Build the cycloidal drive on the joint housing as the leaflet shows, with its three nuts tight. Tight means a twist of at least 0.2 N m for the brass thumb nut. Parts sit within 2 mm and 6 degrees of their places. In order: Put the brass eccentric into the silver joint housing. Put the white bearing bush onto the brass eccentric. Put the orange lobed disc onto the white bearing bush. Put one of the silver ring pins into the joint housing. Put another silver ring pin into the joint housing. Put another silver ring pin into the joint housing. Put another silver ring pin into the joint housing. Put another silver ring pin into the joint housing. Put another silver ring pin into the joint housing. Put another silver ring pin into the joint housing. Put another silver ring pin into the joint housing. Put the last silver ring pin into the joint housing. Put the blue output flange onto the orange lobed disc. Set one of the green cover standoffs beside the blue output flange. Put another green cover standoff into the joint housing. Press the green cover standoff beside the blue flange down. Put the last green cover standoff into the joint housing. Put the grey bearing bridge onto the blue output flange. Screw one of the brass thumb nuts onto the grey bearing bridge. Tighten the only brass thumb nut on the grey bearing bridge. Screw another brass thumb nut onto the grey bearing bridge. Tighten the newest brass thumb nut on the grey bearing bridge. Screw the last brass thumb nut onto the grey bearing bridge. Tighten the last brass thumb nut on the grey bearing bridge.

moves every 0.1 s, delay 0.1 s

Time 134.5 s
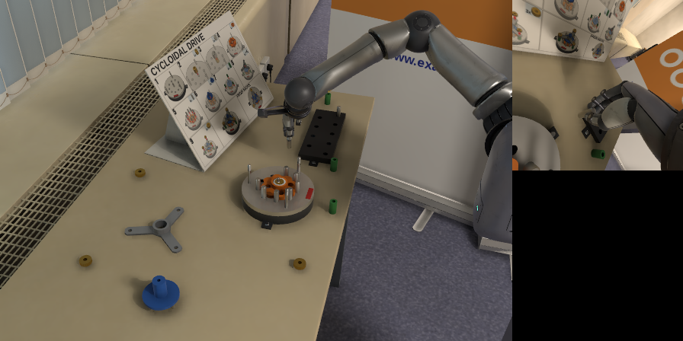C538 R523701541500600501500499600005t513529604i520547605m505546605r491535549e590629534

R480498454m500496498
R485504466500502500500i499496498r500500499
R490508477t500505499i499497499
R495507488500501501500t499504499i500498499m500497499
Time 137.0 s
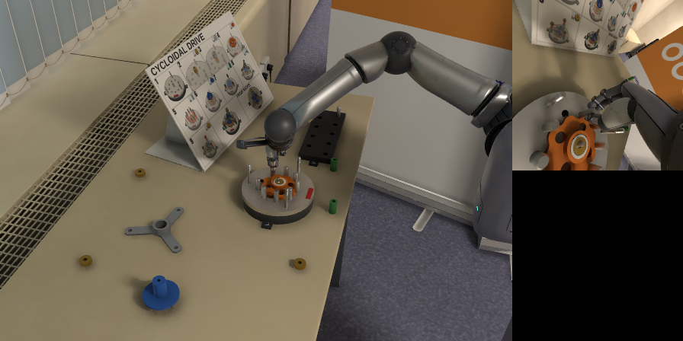C538 R515709525499600500504500600005t513528604i520547605m505546606r491536549e580635525

hold
Rt500504499m500498499r500500501
Rt500501500i500499500m500499500r500500501
R501497499t500499500i500501500m500501500r500500499
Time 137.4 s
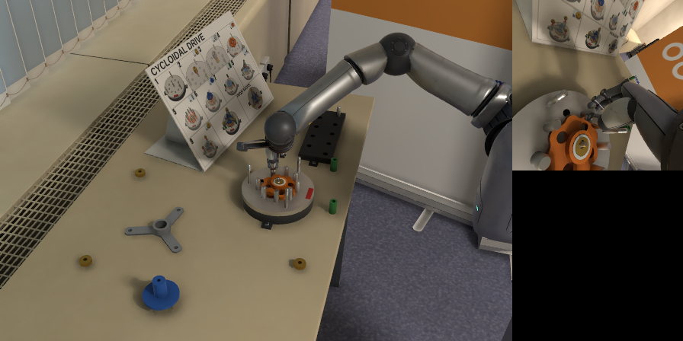C538 R515710525499600500504500600006t513528604i520547605m505546606r491536549e580635525

R501489499t500498500i500502500m500502500r500500499
R501480500t500497500i500504500m500504500
R504477504t500496500i500505500m500505500
R508480510t500497500i500506500m500507500r500499503
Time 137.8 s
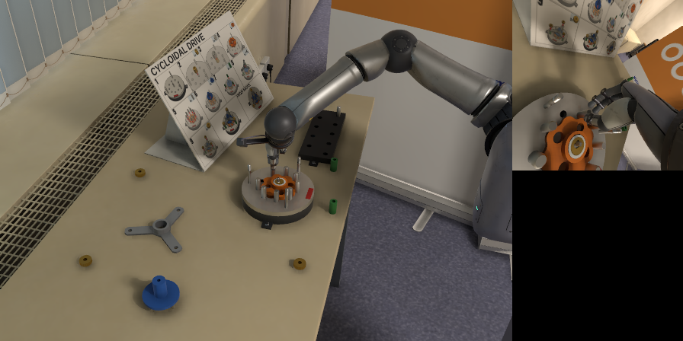C538 R516704525499600500504500600014t513524604i520551605m505551606r491535548e581632525

R515487521501499499500t500499500r500499504
R521493532501498499500t500499500i500504500m500505499r500499505e523494527
R528498542500497500500t500498500i500503500r500499504
R533502549500496500500
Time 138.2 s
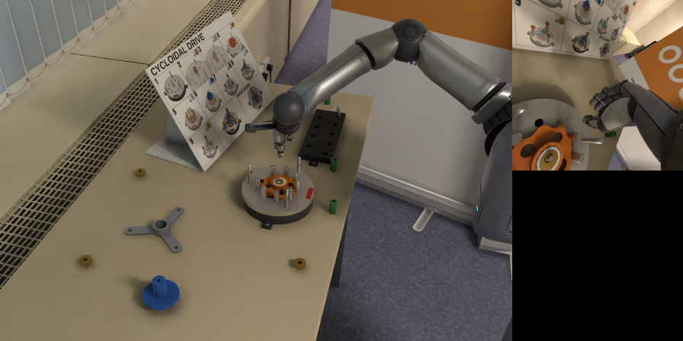C538 R522702535500600500501500600020t513523604i520555605m505556605r491534553e589630534

R535503553500496500500m500501500r500500502
R536504553500496500500
R536503553500497500500
R536503553500497499500
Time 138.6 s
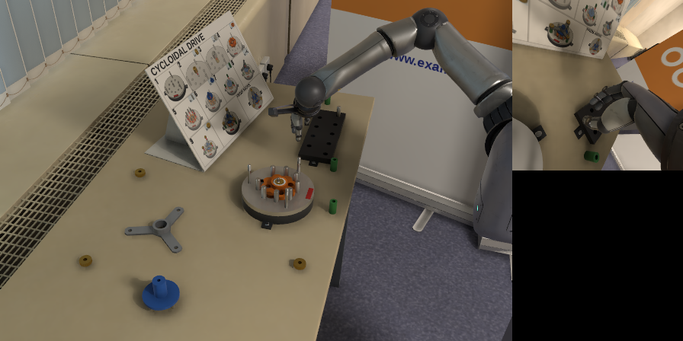C538 R534703555499600500496500600022t513522604i520556605m505557605r491534555e604629547

R536503553501497499500
R535504553501496500500
R535504553501496500500
R536504553500497500500
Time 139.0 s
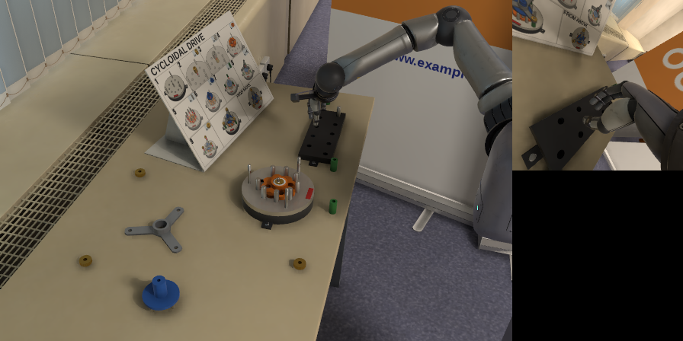C538 R547705575500600500492500600022t513522604i520556605m505557605r491534555e620633555

R535504553500497500500
R534504552500497500500
R531504547501497500500
R527506540501497500500e529525507
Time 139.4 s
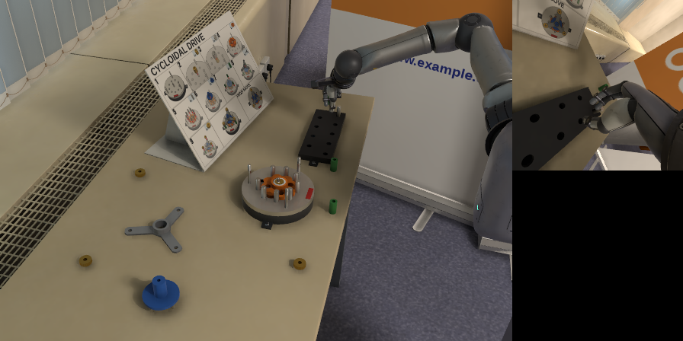C538 R559706594500600500488500599022t513522604i520556605m505557605r491534555e635640560

R520510530e520519504
R514515520e509515503
R507518510e501506501
R503519504
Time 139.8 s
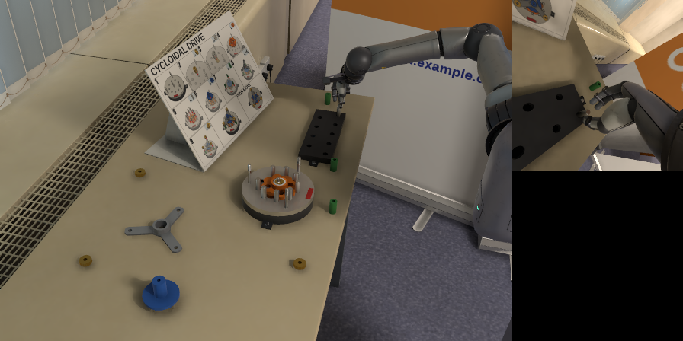C538 R565711602500600500486500599022t513522604i520556605m505557605r491534555e639646561

R501514500
R500507499500499500500
hold
hold
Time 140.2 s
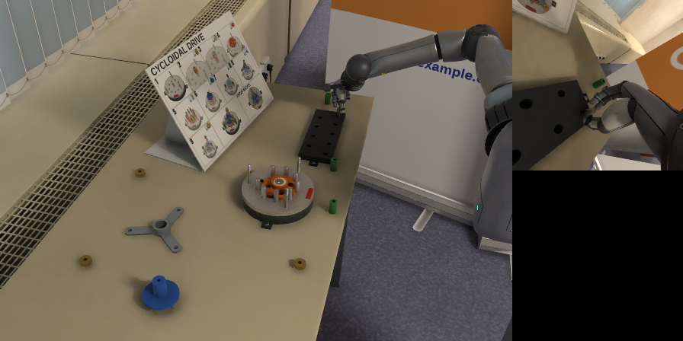C538 R565715603500600500485500599022t513522604i520556605m505557605r491534555e638646561

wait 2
Rt500504500i500496500m500496500
Rt500505500i500495500
Rt500505500m500495500
Rt500505500i500495500m500495500
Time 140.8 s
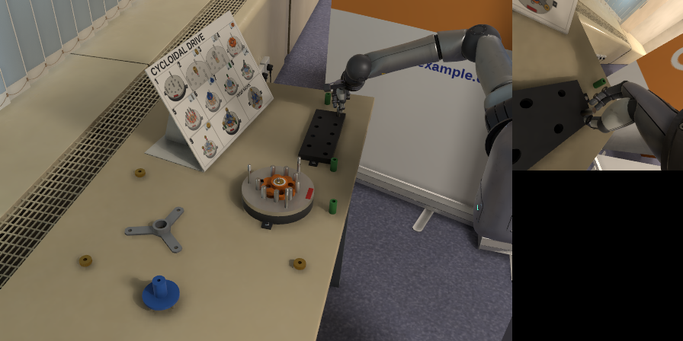C538 R565715603500600500485500599015t513525604i520553605m505553605r491534555e638646561

Rt500504500i500495500m500495500
Rt500504500i500495500m500495500
Rt500504500i500495500m500495500
Rt500501500i499497500m500499500
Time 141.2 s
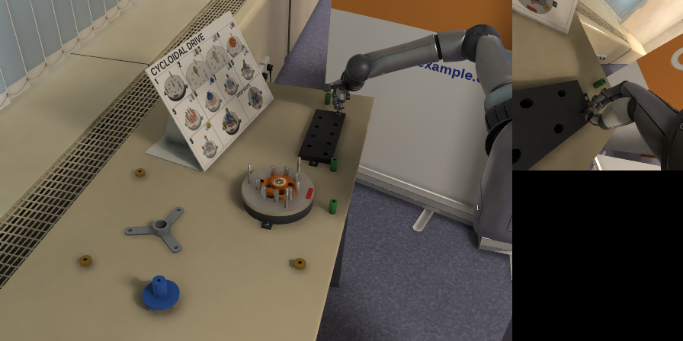C538 R565715603500600500485500599007t513529605i521548606m505548605r491534555e638646561

Rt500505498i499498499m500499499
Rt501509497i499497498m500497498r500500497
hold
Rt501509497i499495498m500496498
